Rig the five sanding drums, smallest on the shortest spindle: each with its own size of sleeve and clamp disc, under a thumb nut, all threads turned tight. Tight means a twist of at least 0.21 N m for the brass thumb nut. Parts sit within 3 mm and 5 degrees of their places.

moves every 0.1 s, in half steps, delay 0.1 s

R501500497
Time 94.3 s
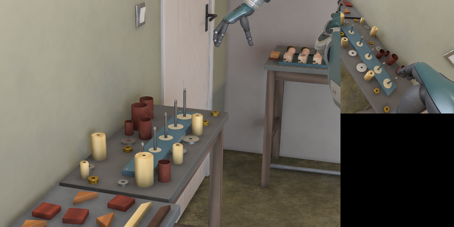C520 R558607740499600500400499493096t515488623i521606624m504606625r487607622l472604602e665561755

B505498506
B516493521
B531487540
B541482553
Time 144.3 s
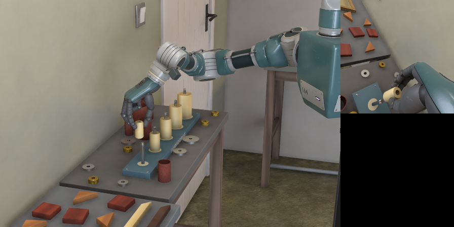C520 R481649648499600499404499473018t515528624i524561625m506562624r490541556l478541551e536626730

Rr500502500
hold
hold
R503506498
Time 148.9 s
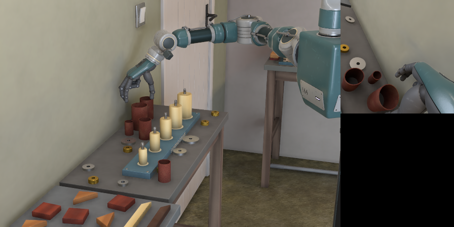C520 R475657737500600500404500472080t515499624i524594626m506594625r490540566l479540559e577602769

hold
hold
R502512496t500504500i500498500m500497500
R503524498t500506500i500495500m500495500
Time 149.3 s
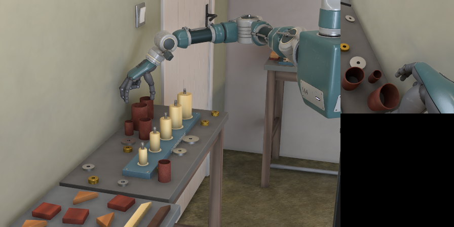C520 R475658737500600500404499472079t515500624i524594625m506593625r490540566l479540559e577602769

R503532498t500506500m500495500
R502532499t500506500i500495500m500495500
R502526499t500506500i500495500m501495500
R502516499t500505500i500495500m501495500
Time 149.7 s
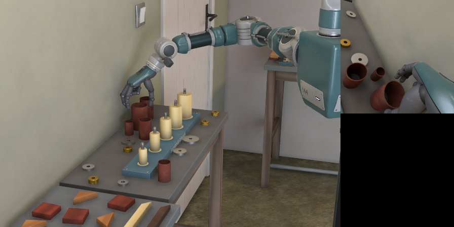C520 R475665737500600500404500472065t515507624i524587625m506587625r490540566l479540559e577603768

R503506498t500505500i500495500m500495500
Rt500505500i500495500m500495500
Ri500495500m500495500
Rt500499500i500495500m500500501
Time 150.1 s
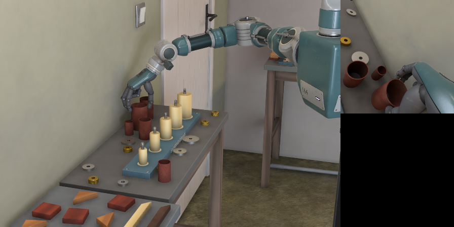C520 R475666737500600500404500472055t515512624i524581626m506582625r490540566l479540559e577603768

Rt500501500i499500500
Rt500508500i499498500m500497500r500500499l500500499
Rt501516498i499495499m500493498r500500497l500500497
Rt501519498i500492499m500491498
R503496498t501517498i500491499r500500497
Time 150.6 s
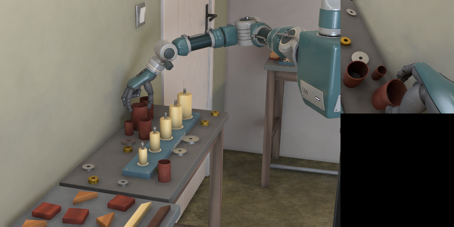C520 R475666737500600500404500472052t515514624i523581625m506581625r490540564l479540558e577603768

R503482498t501517498i499490499m500490498r500500497l501501498
R507464500l501501498
R526438508r500500497l501501498
R546420514500504500500t501518497r500500497l500500498
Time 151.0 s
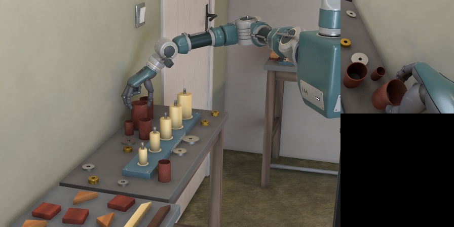C520 R476661737500600500404500472051t515514624i524580625m507581625r490540561l479541555e579600769

R566410523500506500500
R575412527500506500500r500501497l500500498e576428510
R580416529500508500500e585430505
R583420529499508498500e588434498
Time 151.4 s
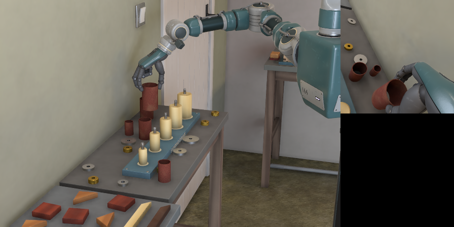C520 R489643743499600500403499476051t515514624i524580625m507581625r490540558l479541553e595585772

R588426533499508498500r499501499l500501499e594438493
R592436533499508498500e599448487
R592454533500508500500
R584476531500508500500r500502499l500500499
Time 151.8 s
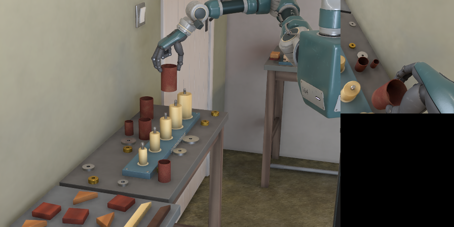C520 R507629750499600500402499482051t515514624i524580625m507581625r490541557l478542552e615573769

R556504522
R524520509
R504520500
hold
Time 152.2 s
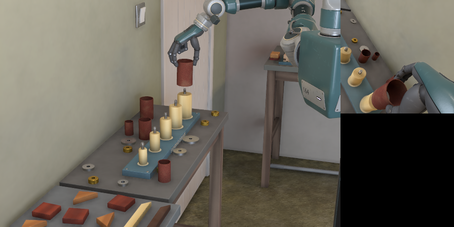C520 R516630754499600500401499485051t515514624i524580625m507581625r490543556l478541551e622572767

hold
hold
R502510499499500498500
R502524499
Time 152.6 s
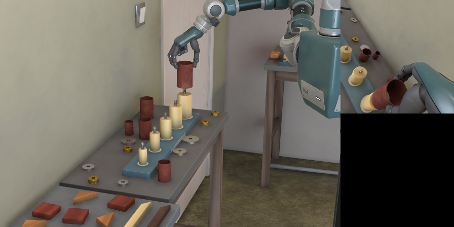C520 R516630754499600500401499485051t515514624i524580625m507581625r490543556l478541551e622572767

R501530497
R501528497
R501524497
R501520497
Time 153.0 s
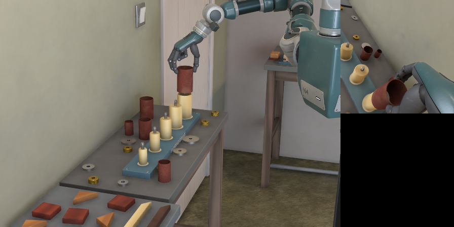C520 R517636754500600499401500485051t515514624i524580625m507581625r490543556l478541551e621572768

R501522497
R501526497
R502540496
R502554496
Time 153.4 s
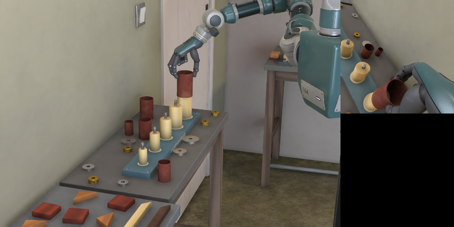C520 R516641754500600499401499485051t515514624i524580625m507581625r490543556l478541551e620573768

R502562499
R502564499
R502564499
R503562498
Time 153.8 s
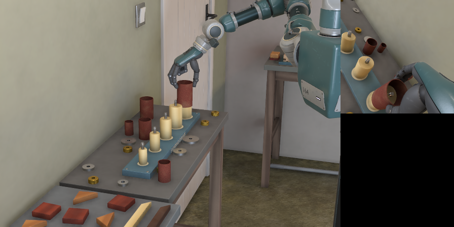C520 R516652754500600499401499484051t515514624i524580625m507581625r490543556l478541551e617574769

R503550498
R503534498
R502518496
hold
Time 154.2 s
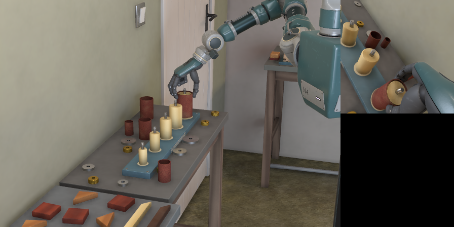C520 R517660754500600499401500484051t515514624i524580625m507581625r490543556l478541551e614575770

hold
R502504499t500513498i500493499m499493499
R502502499t500504500i500498500m500498500
R502500499t500499500i500501500m500501500
R502498499t500499500i500501500
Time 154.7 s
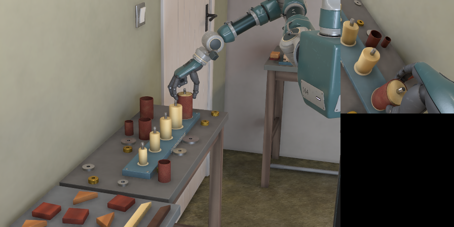C520 R517660754500600499401500484053t515513624i524581625m506582625r490543556l478541551e614575770

R501486497t500499500i500502500m500502500
R499470498t500498500i500502500m500502500
R488444500t500494500i499505500m500505500r500499501l500499501
R473430505t500490500i500508500m500507500r500499502
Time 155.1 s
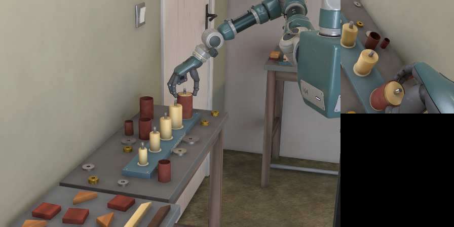C520 R516655754500600499401500485059t515510624i524584625m506584625r490543556l478541551e616574769

R437448515t500492500r500498506l501498505
R405478525502500499500t500496500r500499504l501499504
R387508529i500501500r500497504
R388524528r500498503l500501503
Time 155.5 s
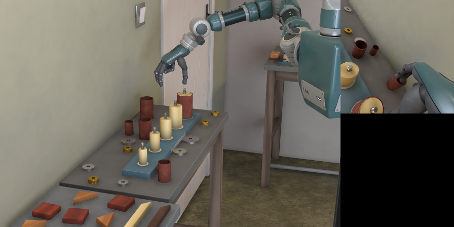C520 R499649759501600500401501485073t514503624i524590625m506590625r490541561l479540555e603582772

R401538525501502502500r500499503l500500503
R419544521r500500502
R448540515r500500502
R476532507r500501502l500500501
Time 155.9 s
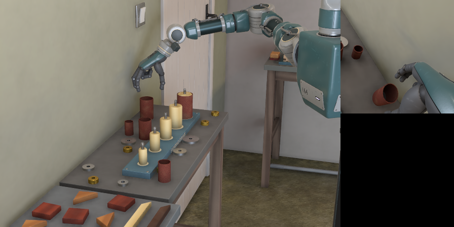C520 R481657763501600499401501485073t514503624i524590625m506590625r490539564l478540558e587594771

R494516501
hold
hold
R502512499t501504500i500497500m500497500l501499501
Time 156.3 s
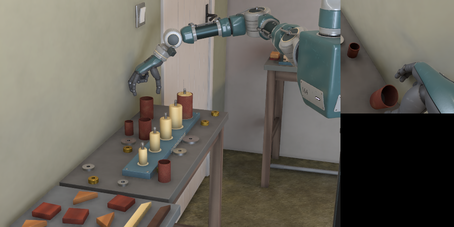C520 R480660764500600500401500486073t514503624i524590625m506590625r490540566l478540559e586595771

R502526499501500502500t501506500i500494500m500495500
R503534498m500495500
R503530498t500505500i500494500m500495500
R503524498t500505500i500495500m500495500
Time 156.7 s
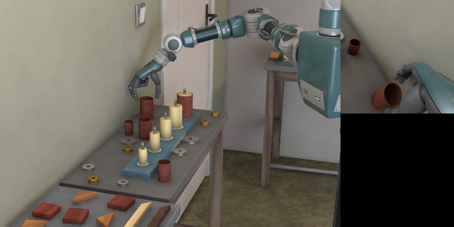C520 R480666764500600500401500486061t515508624i524584625m506585625r490540566l479539560e585596771

R502516499t500505500i500495500m500495500
Rt500504500i500495500m500495500
Rt500504500i500495500m500495500
Rt500504500i500495500m500495500
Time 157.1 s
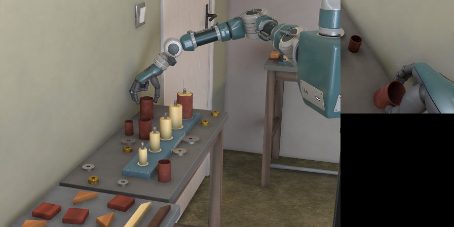C520 R480668764500600500401500486050t515513624i524578625m506579625r490540566l479539560e584596771

Rt500504500i500495500m500495500
Rt500499500i500501500m500498500
Rt500507499i500498499m500498499r500500499l500500499
Rt501514498i499495499m500495498r500500497l500500498
Rt501519497i499491499m500493498l501500497
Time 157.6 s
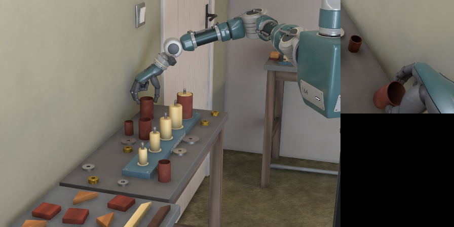C520 R480668764500600500401500486047t515514624i524577625m506576625r490540566l479539559e584596771

R503496498m500492498r500500497
R502484496t501517498i499490499m500491498r500500497l501501497
R506466494r500500497
R515440482r500500497l500500498
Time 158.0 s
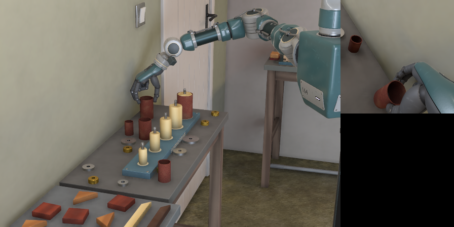C520 R480665764500600500401500486045t515516624i524575625m506575625r490540561l479540555e585595771

R528422465t501518497r500500497l500500498
R541416445
R551420434r500501497l500501498
R554426427e546472503
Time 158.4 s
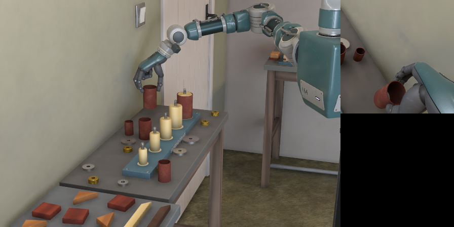C520 R486651756499600501401499486045t515516624i524575625m506575625r491540559l479540553e593588772

R557430424e540480501
R559438420r499501499l500501499
R561444419
R559460420
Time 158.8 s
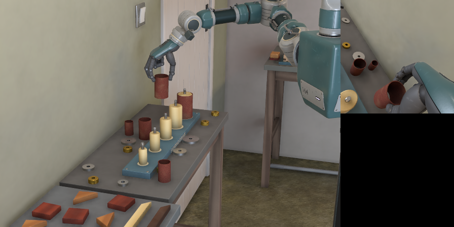C520 R499636739499600501401499486045t515516624i524575625m506575625r490541557l478541552e602583772

R553478426r500502499l500501499
R537500449
R521514473
R508514490
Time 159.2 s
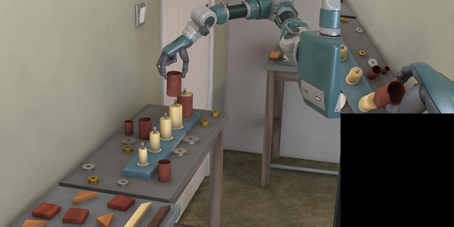C520 R507634728499600500401499486045t515516624i524575625m506575625r490543556l478542551e605581772

hold
R502500496
hold
R501502497
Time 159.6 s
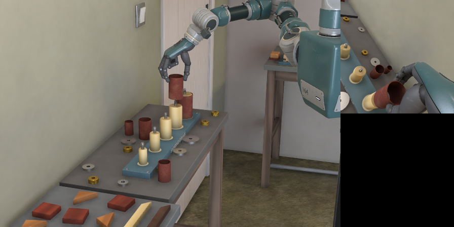C520 R508635728499600500401499486045t515516624i524575625m506575625r490543556l478542551e605581772

R500512500497500499500
R500522500495500499500
R502528499
R501530497
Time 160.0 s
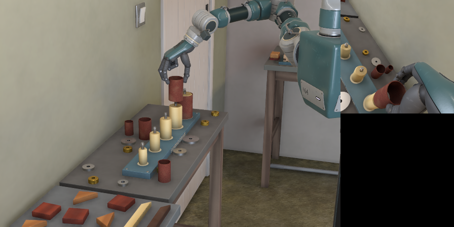C520 R507639728500600497401500486045t515516624i524575625m506575625r490543556l478542551e605581772

R502526496
R501520497
R502520499
R502526499
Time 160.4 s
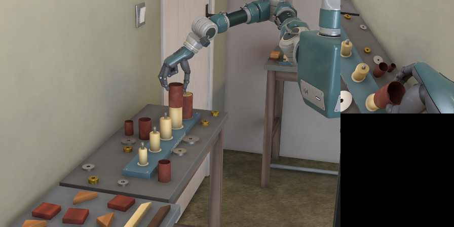C520 R507644728500600497401499485045t515516624i524575625m506575625r490543556l478542551e604581772

R503536498
R503548498
R502554496
R502556499
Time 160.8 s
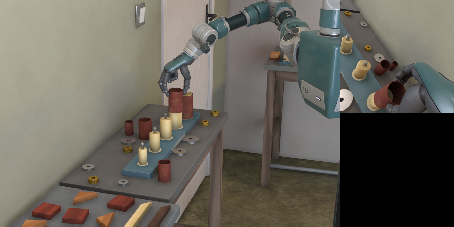C520 R507651728500600498401499485044t515516624i524575625m506575625r490543556l478542551e602582772

R503554498
R503552498
R502542496
R503532498
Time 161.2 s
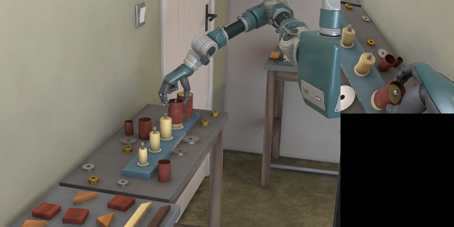C520 R507661728500600497401499485044t515516624i524575625m506575625r490543556l478542551e599583772

R502518499
R502510499
hold
hold
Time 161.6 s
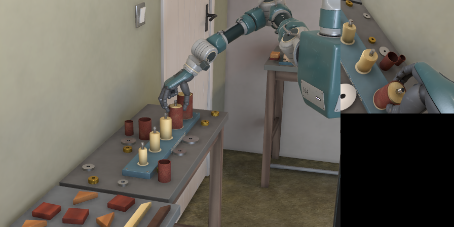C520 R507663728499600497401499485045t515516624i524575625m506575625r490543556l478542551e599584772

Rt501509499i500495499m500496499
R502504499t499500500i500499500m500499500
R502502499t500499500i500501500m500501500
R502498499t500499500i500502500m500502500
R503488498t500499500i500503500m500503500
R502474496t500498500i500503500m500503500
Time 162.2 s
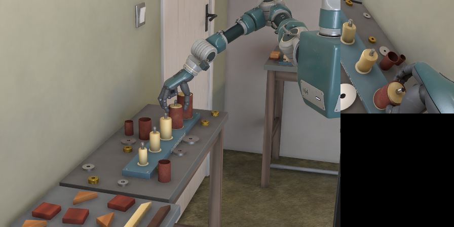C520 R507662728500600498401500485049t515513624i524578625m506578625r490543556l478542551e599584772

R497450495t500492500i500508500m500508500r500499504l500498503
R487434489t500493500i500508500m500508500l500499503
R458444474r500498507l501498506
R430470458503500501500t501499500l500500504
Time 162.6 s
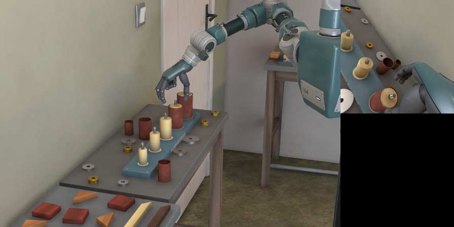C520 R504651726500600498401499486064t514507624i524586625m506586625r490542560l478540554e598584772

R413506452r500500503
R413528452503500501500r500500502l500500502
R425542457r500500502
R441544463r500499503
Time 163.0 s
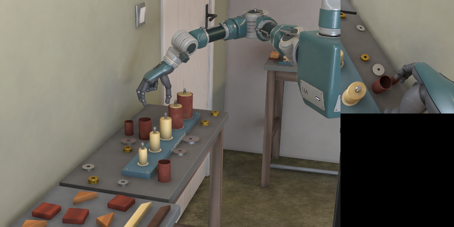C520 R486656716500600499401500485065t515507624i524587625m506586625r490541564l478540558e578600769

R462538476r500500502l501500501
R481526488503500501500r500499501
R495512496l500499501
R502504499l500499501
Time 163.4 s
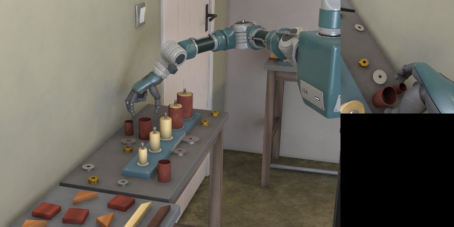C520 R481662713500600500401500486065t515507624i524587625m506586625r490540566l479539559e572606766

hold
hold
R503510498t500503500i500497500m500497500
R503524498t500505500i500495500m500495500
R503532498t500505500i500495500
